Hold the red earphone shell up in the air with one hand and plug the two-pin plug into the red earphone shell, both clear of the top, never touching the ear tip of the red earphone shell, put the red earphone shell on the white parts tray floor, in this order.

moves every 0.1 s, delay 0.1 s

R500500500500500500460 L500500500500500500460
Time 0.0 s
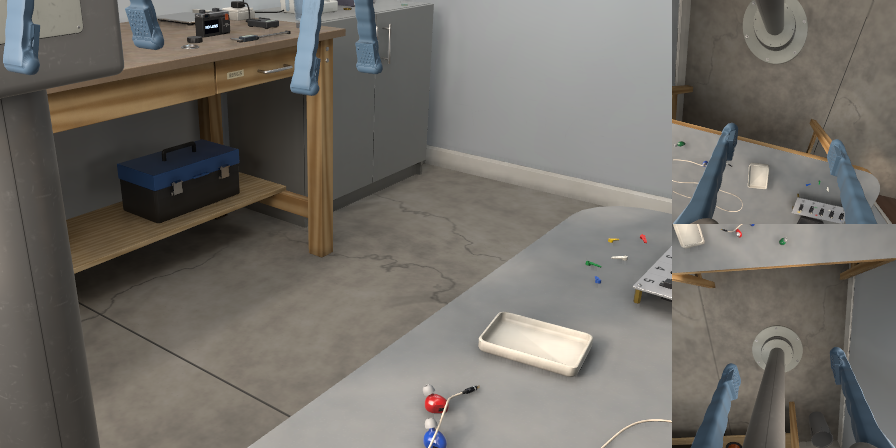C522 R446531418500600500445500416124e384480364 L502547469500600500555500584124e517489550

R502502498500504500460 L501502497499496499460
R506505496500510500460 L503504492498491498460
R514511491500524499500 L506510482496479495460
R523518485500539498460 L509516470493465493460
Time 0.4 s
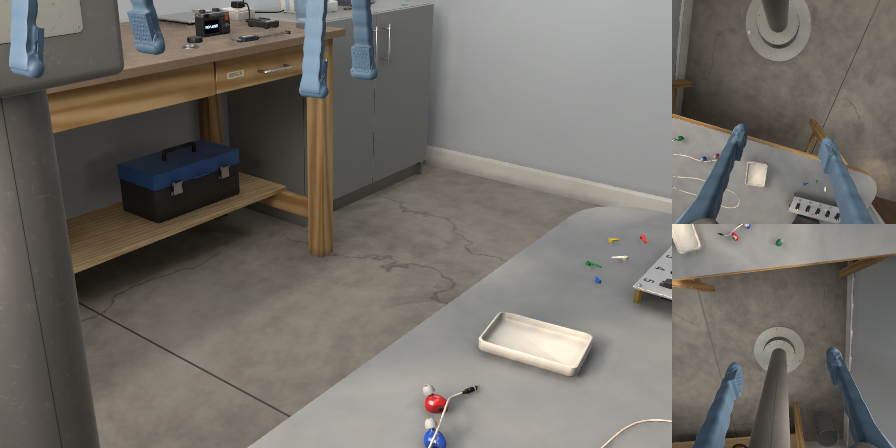C522 R448532417500600500440500420103e385480363 L503548467501600499549500587087e517489550

R529523480501550498460 L512521462490455491460
R533525477501556497460 L514523457487450491460
R534526477502558497460 L514523456484449491471
R534526477502558497460e513530499 L514524456482448493500e502531471
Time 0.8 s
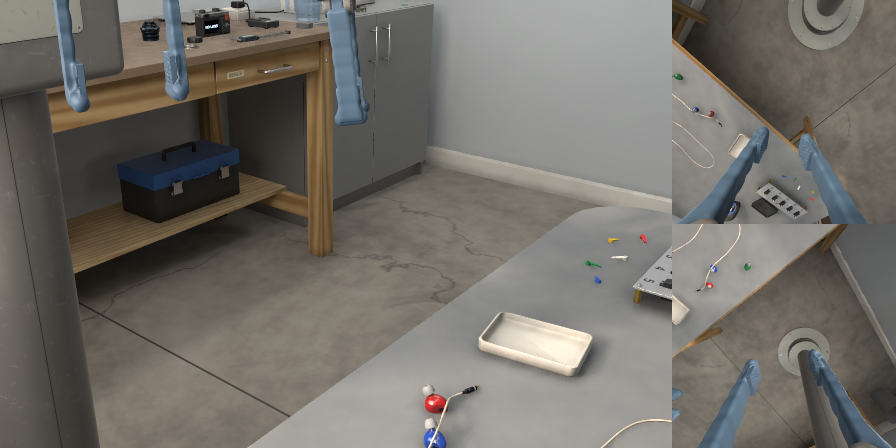C522 R457539411502600501406502466055e388486363 L507554455514599492501508600038e518494542

R534527477502558497474 L514524455480449494500e500534471
R534527477502558497500 L514525455478449495500e499537471
R534527477503558497500 L514525455476450496500e497529472
R534526477503558497500 L514525456474451497500e496517472
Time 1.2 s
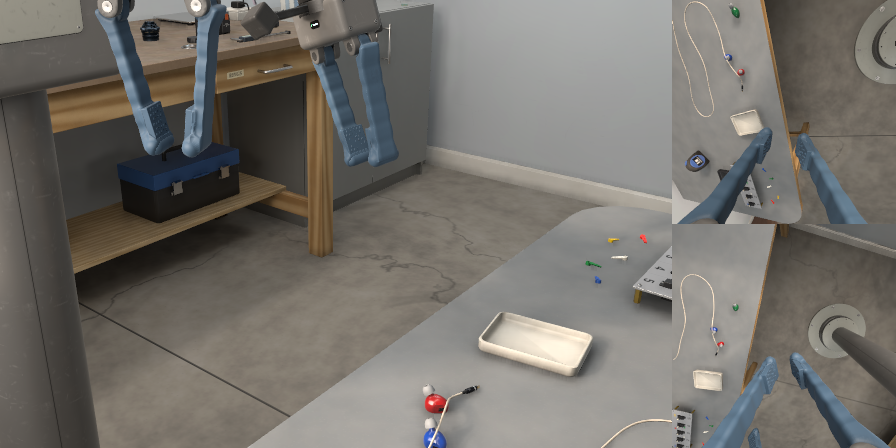C522 R469548403505600501406504533018e393496363 L511563440528594483446530579034e518505531

R534526477503559497500 L515525456472452498500e495506472
R535526477504559497500 L515525456470453498500e493500471
R534526478504558496500 L514525456468454500500e492499469
R534526477505558496500 L514526456466456501500e490500467
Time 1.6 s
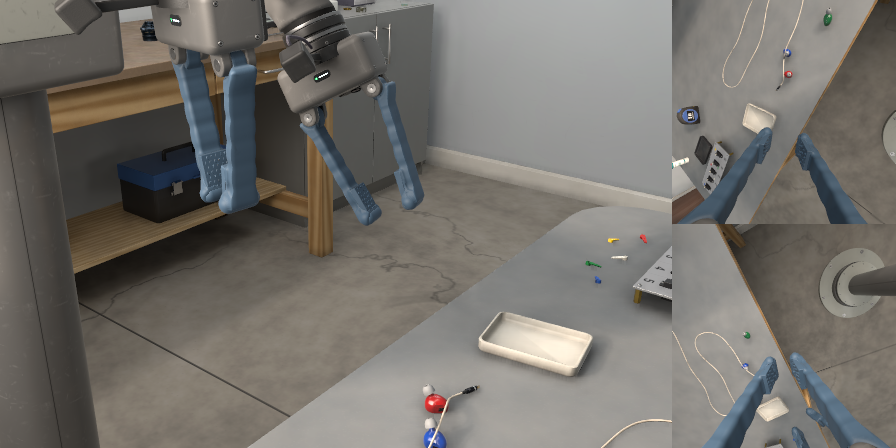C522 R480557395508600501449503586018e398506365 L516571425543587475416549525034e516509521

R534526477505558497500 L514526456465458503500e489503466
R535526477506558497500 L514528456463459504500e486506464
R535526477506558497500 L514529456462460505500e484506461
R535527477506558497500 L514530456460462505500e479499456
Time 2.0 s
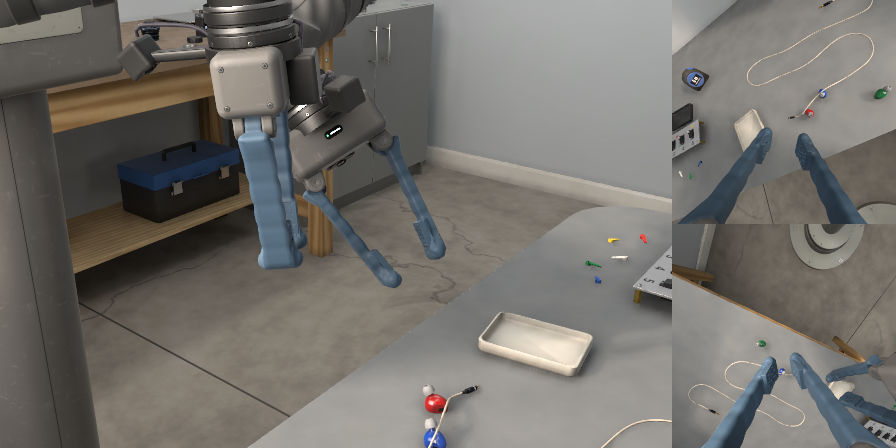C522 R492566387511599501514497599018e404515368 L521581410555576466418543462034e513509509

R532525478506555497500e518517515 L513530459461466506500e475494453
R529523481506550497500e516508513 L512529463464470506500e472493453
R523516485504538497500e512502509 L510526472472478505500e474497460
R516511490503525498500 L507521481481485503500e480500471
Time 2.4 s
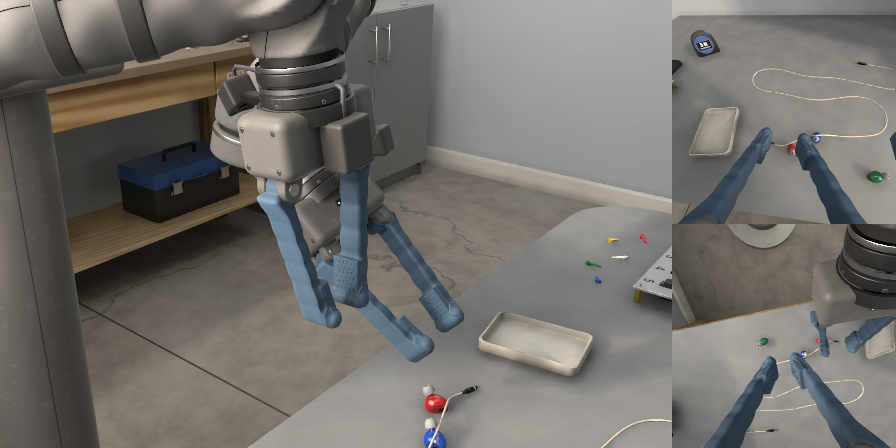C522 R502574380513599501569490571018e410522374 L525591396566564460440512421034e505509494

R509505495501514498500 L504514490489492502500e488502484
hold
hold
hold
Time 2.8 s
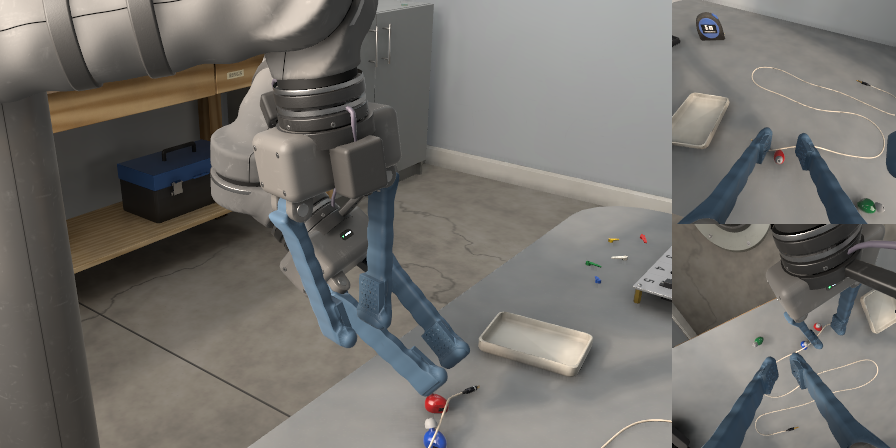C522 R505576378515599500580487558018e413522376 L526596392568560458448500415034e500509486

hold
L501504500500501500495
L500508501e498502498
L500513501e497503496
L500516500500501500500e495504494
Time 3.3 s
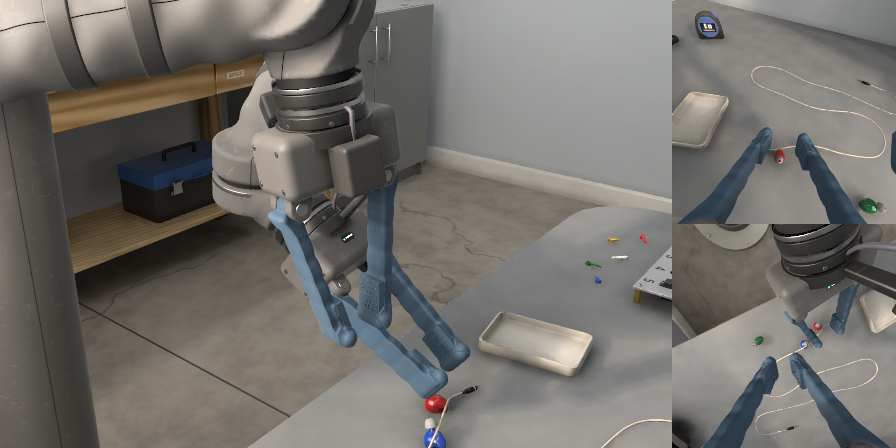C522 R505576378516599500580487558018e412522375 L526597393568560458448500415029e500510486

L500516500e495505495
L500515501500501500500e496505495
L499510501
L500507501
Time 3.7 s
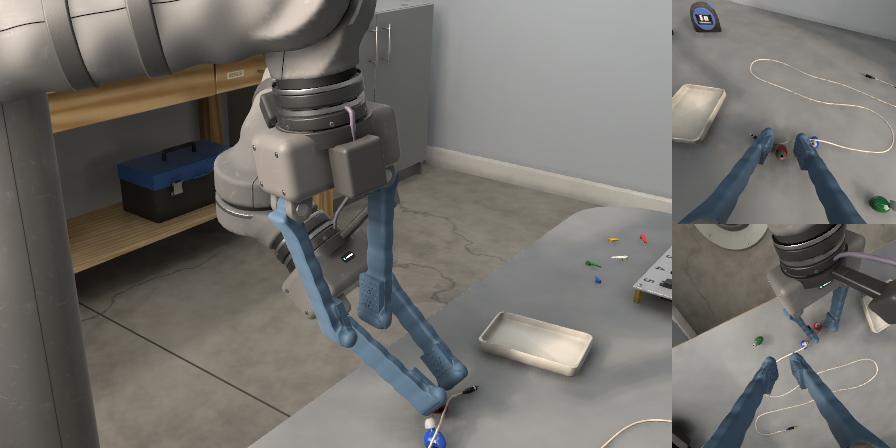C522 R505576378516599500580487558018e412522375 L526602393567560457447500415029e498511485

hold
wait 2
L500501499500501500471
hold
hold
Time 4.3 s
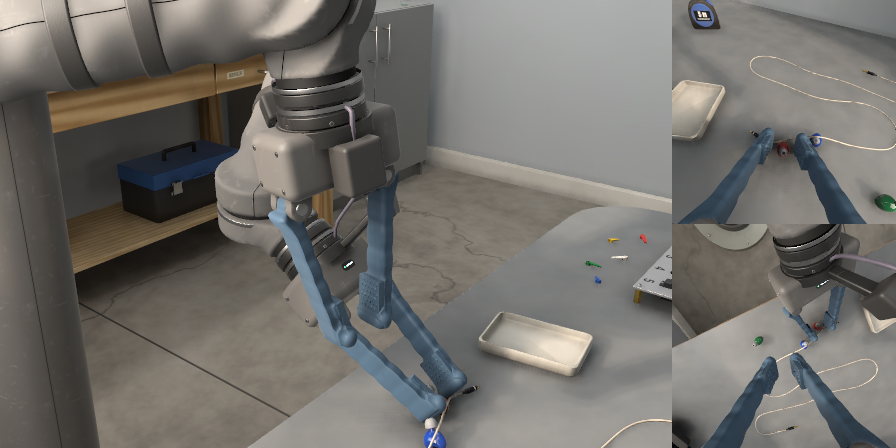C522 R505576378516599500580487558018e412522375 L526604393567560457446500416029e498512484

L500501500500500500500
hold
hold
hold
hold
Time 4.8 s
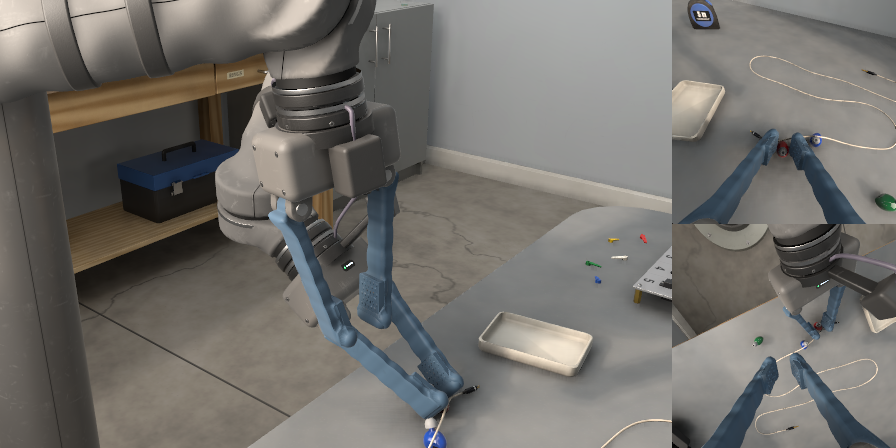C522 R505576378516599500580487558018e412522375 L526604393567560457446500416017e498512484

hold
L500500500
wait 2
L499495502
L498490505500499500500
R503502502501504500500 L498481514500497500500
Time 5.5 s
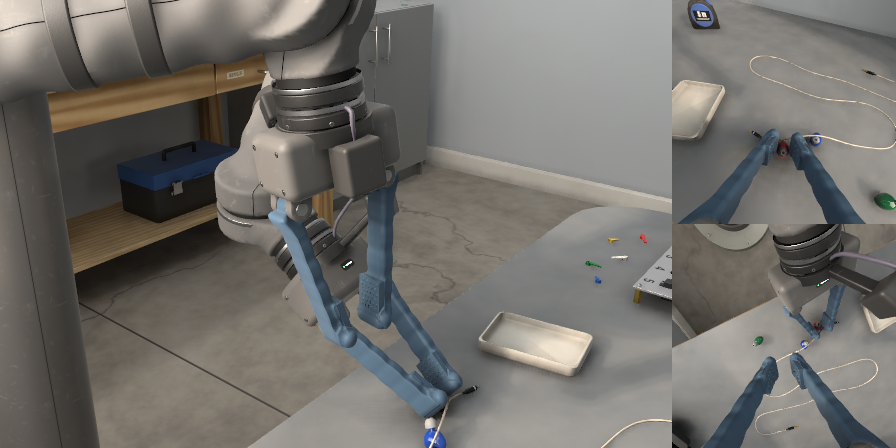C522 R505576378516599500580487558018e412522375 L526603393567560457446500416016e498512484

R508506505502510500500 L500476525501494500500
R517512512504521499500e515505514 L505476537501491500500e509470513
R525518518505531499500e521507520 L510482544501488500500e510473515
R530523521506537498500e525507525 L514491547500487500500e509481515
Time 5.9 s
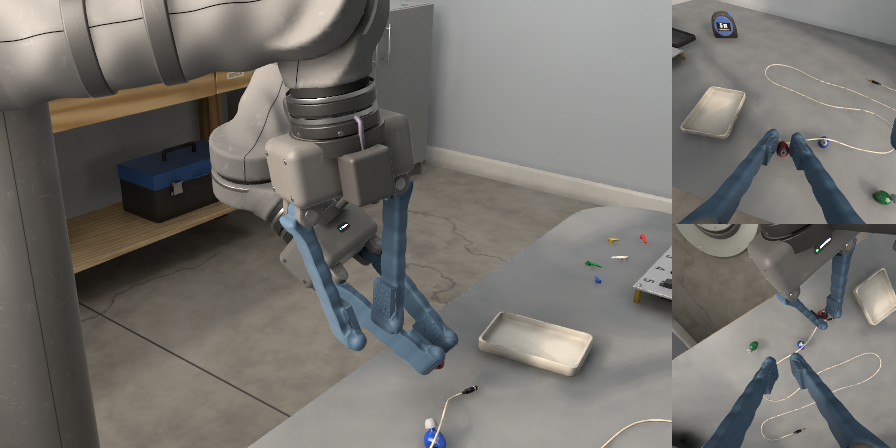C522 R509579381516599501588485545018e415523377 L526596402570560461452500412016e500504488

R532525522506539498500e526508529 L515498545500487500500
R531526521506538498500e525510531 L514504541501488500500
R529527520506536498500e524509531 L513508536501489500500
R525527518506531498500e521508529 L512513531500490500500
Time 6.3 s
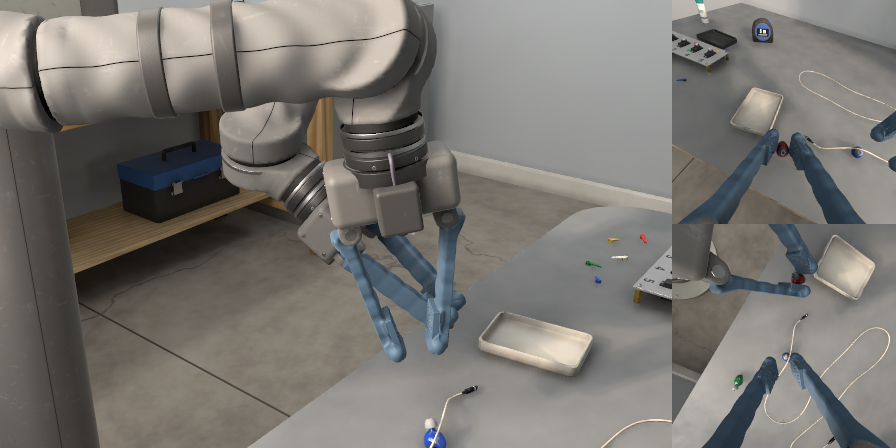C522 R519587388517598501598483501018e423526387 L531595417575560472465500406016e504499493

R521525514505526498500 L510515525500492500500
R515522510503519499500 L507517518500494500500e500507498
R511519507502514499500 L505517512e498507495
R507515504501508499500 L503515507500498500500e497506494
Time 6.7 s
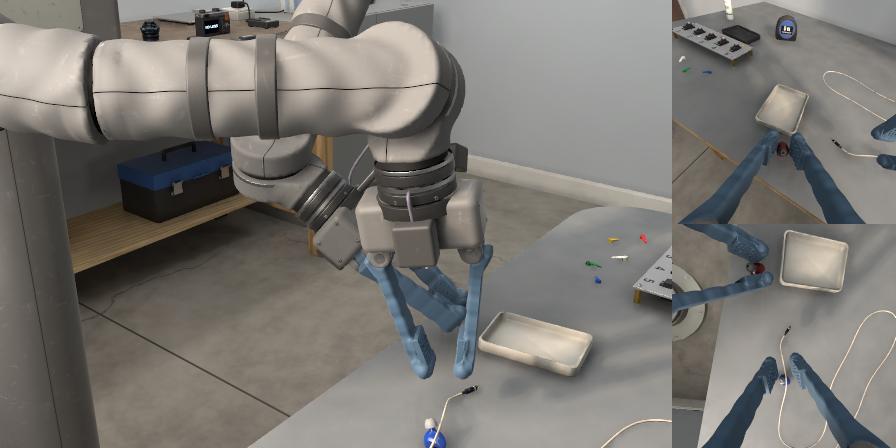C522 R526595393519598501594482472018e430528396 L534600425577560478473500404016e505501494

R503510502 L501512504500499500514
R502505501
hold
R500501501
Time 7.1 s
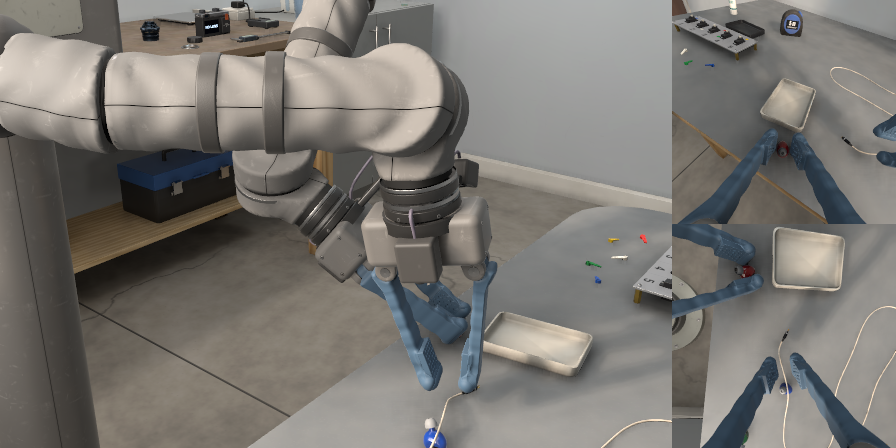C522 R527599393519598501593482467018e431530399 L535604426577560479474500403028e504503493

L501500501
L501497501
L501492500
R500500500 L500485500
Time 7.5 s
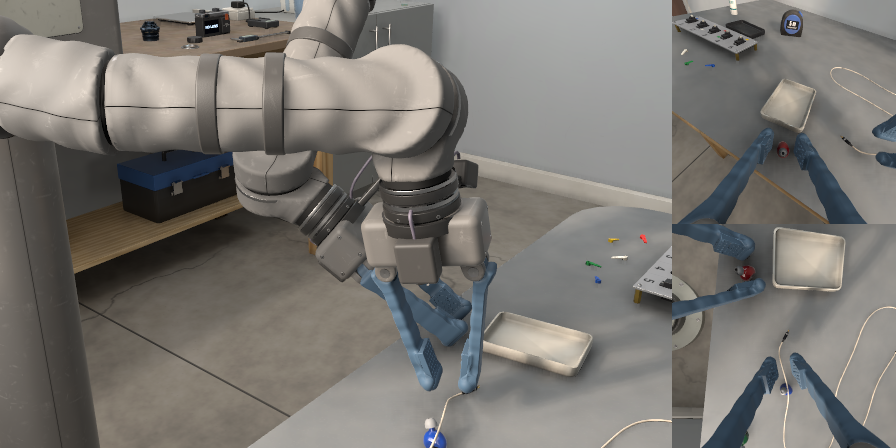C522 R527599393520598500593482467018e431530399 L535603426577560479474500403030e504503493

L500479500
L500479500
L500482499
L499489499
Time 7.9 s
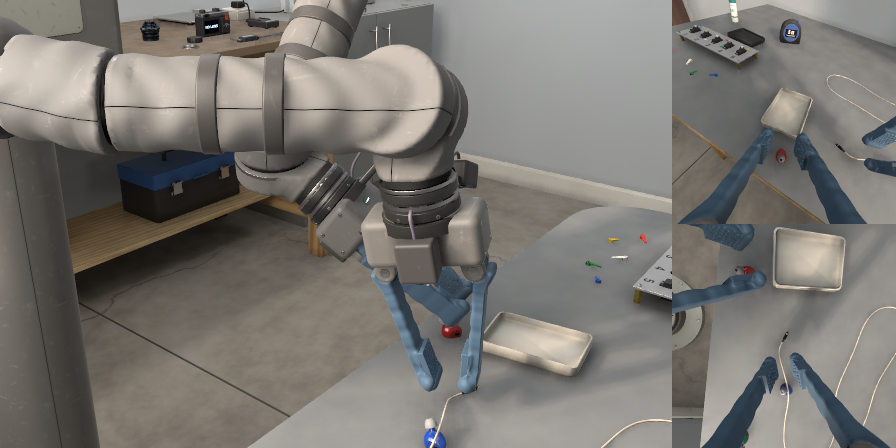C522 R527599393520598501593482467018e431530399 L535597426577560479474500403030e505498495

hold
hold
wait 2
R500503499500500500495
R499506498500499501500
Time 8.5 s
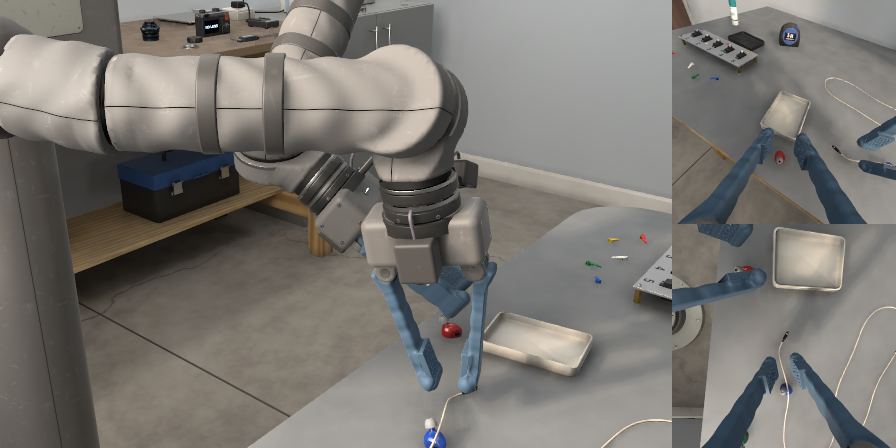C522 R527599393520598501593482467018e431530399 L535595426577560479474500403030e505496495

R498512496500497501500
R498515495499496501500
R498515495499496500500
R499513497499497500500
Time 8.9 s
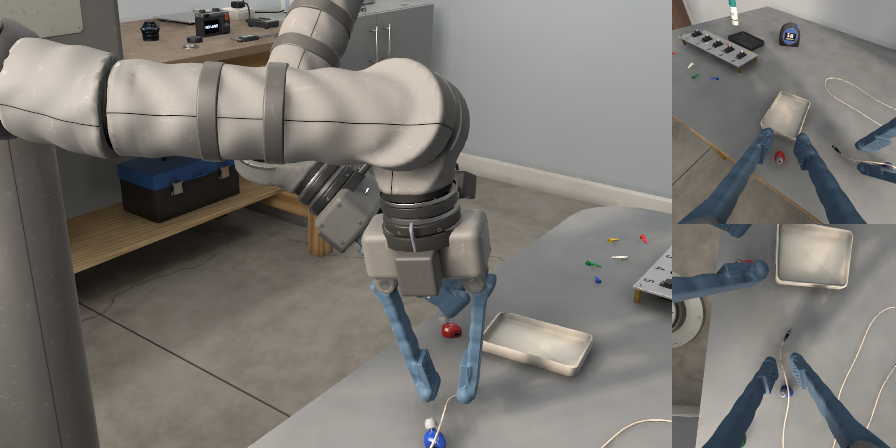C522 R527602392519598501594483469018e432531401 L535595426577560479474500403030e505496495

R499509498
R500506499
hold
hold
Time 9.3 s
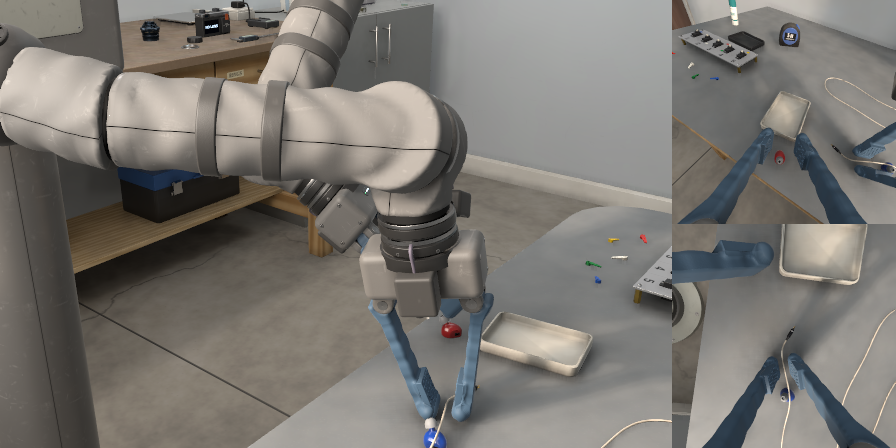C522 R526606392518598501594482472013e432533402 L535595426577560479474500403030e505496495

hold
R500501500500500500487
hold
hold
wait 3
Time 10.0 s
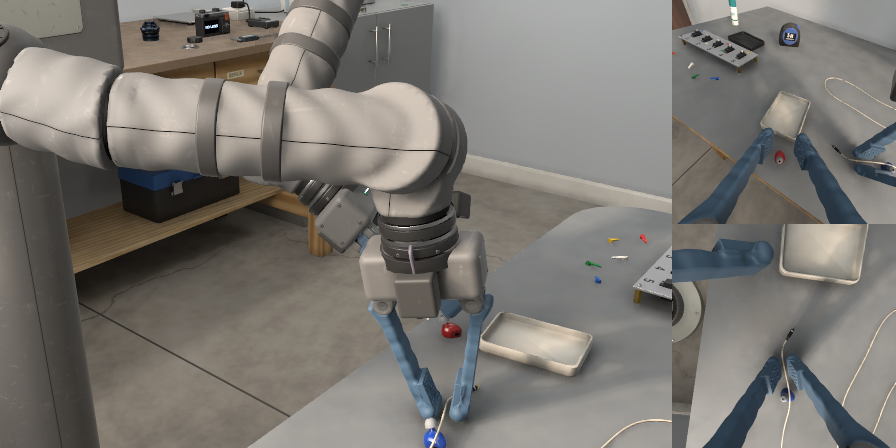C522 R526606392518598501594482472001e432533402 L535595426577560479474500403030e505496495

hold
hold
hold
hold
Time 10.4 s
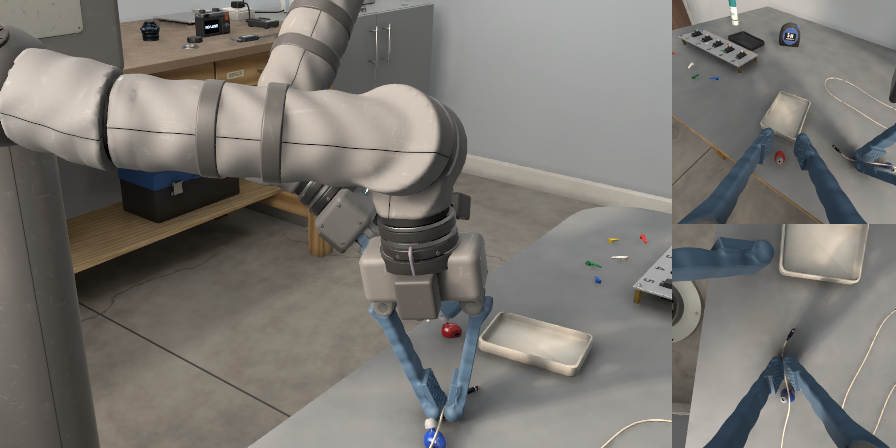C522 R526606392518598501594482472000e432533402 L535595426577560479474500403030e505496495

R501499499
R502497498500499500500
R503493496
R503488495
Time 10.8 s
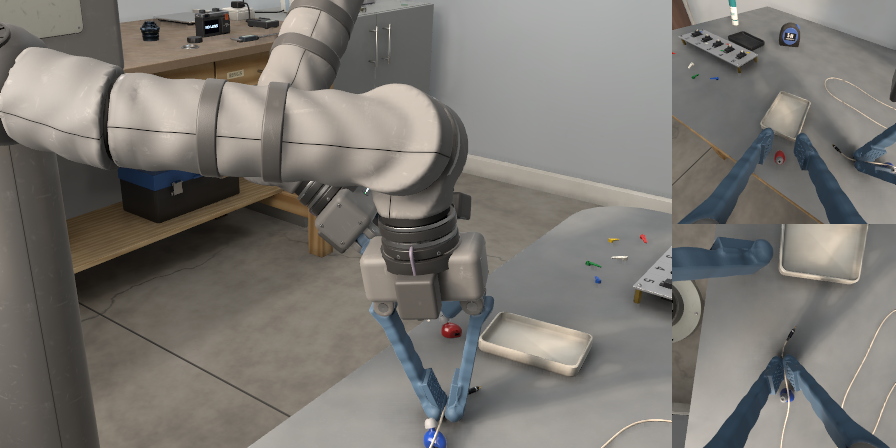C522 R527606391518598501594482472000e432532402 L535595426577560479474500403030e505496495

R501483493500499500500
R499479493
R496476492
R494474494500499500500
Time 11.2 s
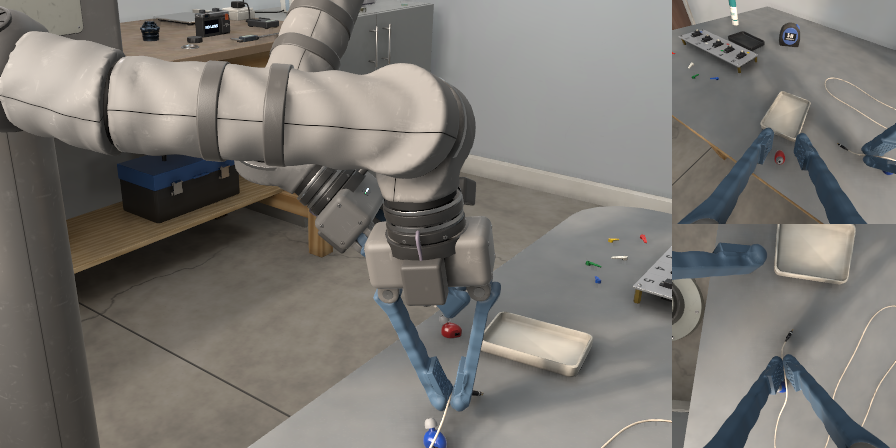C522 R527601389518598501595482473000e433529401 L535595426577560479474500403030e505496495

R490474498
R486476502
R481481509500499501500
R479487515
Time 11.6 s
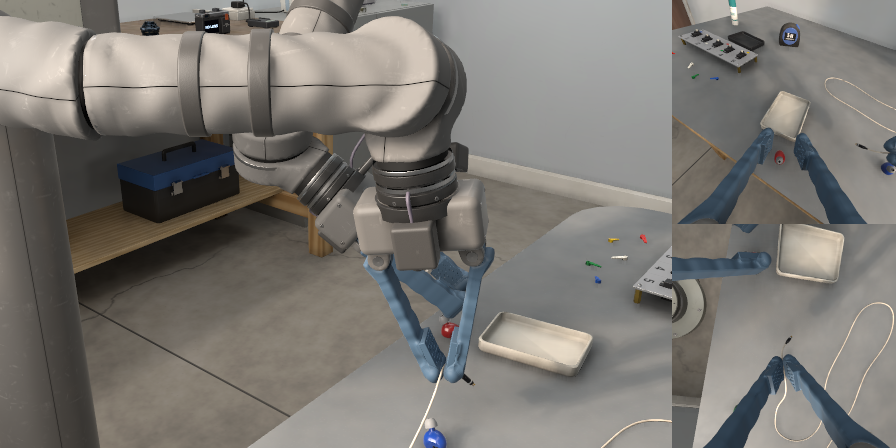C522 R524592388519598501595482474000e429527394 L535595426577560479474500403030e505496495

R479494521501499501500
R481499525
R487503527501499500500
R493505528
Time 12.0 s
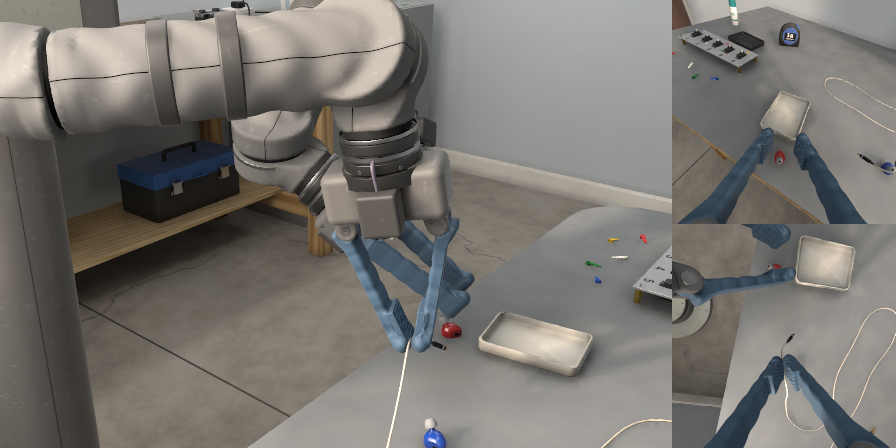C522 R518589394519598501595482475000e422528387 L535595426577560479474500403030e505496495

R499505524
R503504520500498501500
R504503514
R504502509
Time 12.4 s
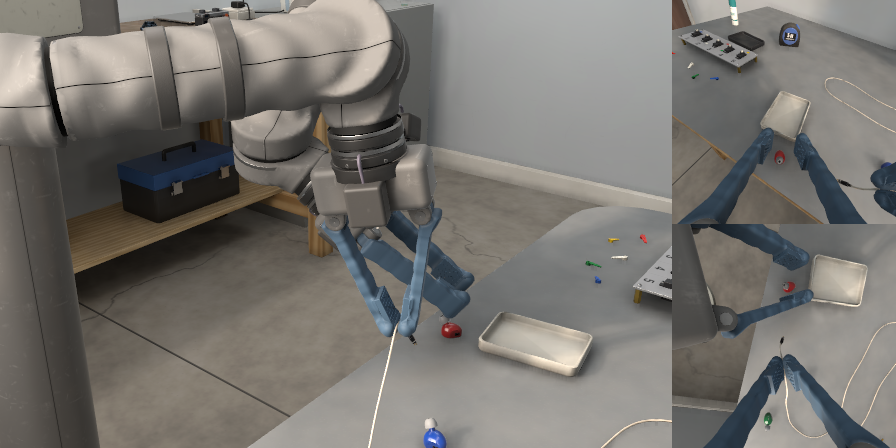C522 R516590403518598501595482476000e422530387 L535595426577560479474500403030e505496495

R502500505501499500500
R501500503
hold
hold
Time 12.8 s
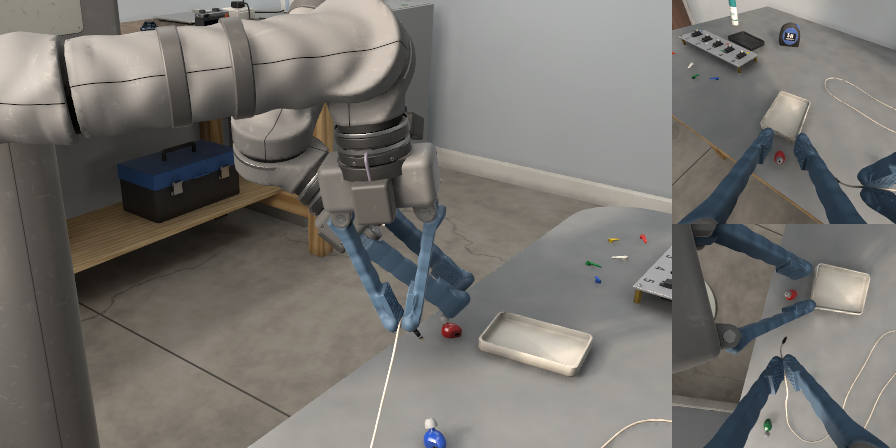C522 R517591405518598502596483477000e424530388 L535595426577560479474500403030e505496495

hold
R501505501
R502510502
R503516503
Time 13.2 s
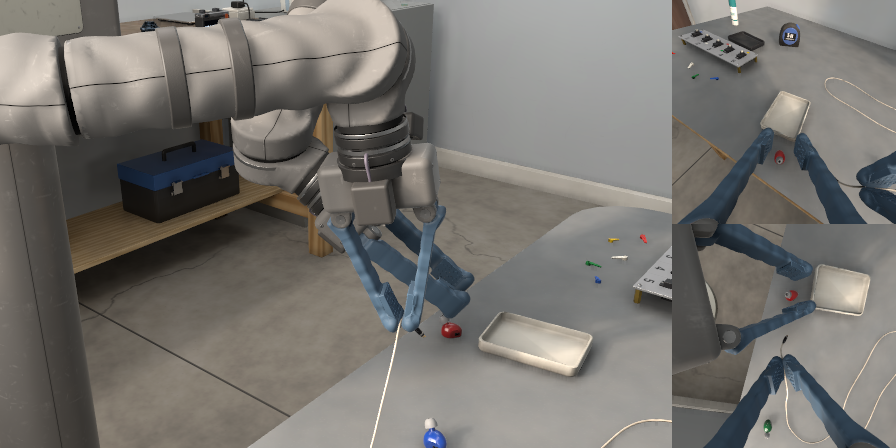C522 R517591405518598502596483477000e424530389 L535595426577560479474500403030e505496495

R502520503
R501521501e500507503
R499520498e498506500
R497518495
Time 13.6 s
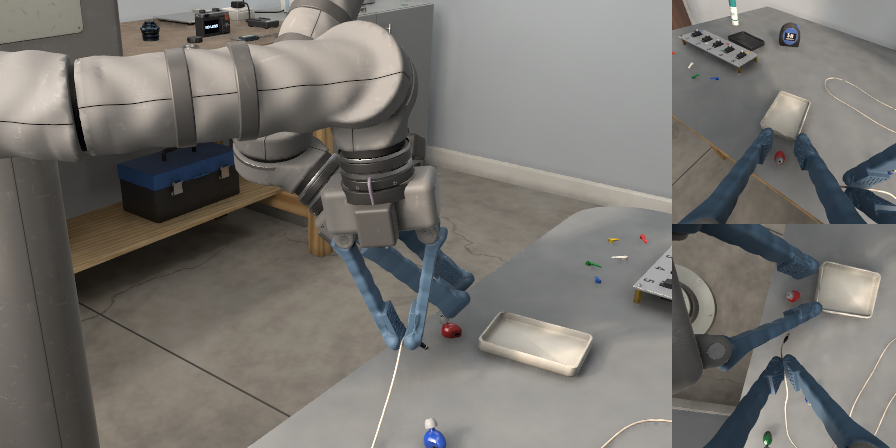C522 R518597406518598502596483477000e424533390 L535595426577560479474500403030e505496495

R496517494
R497515495
R498513496
R499509497
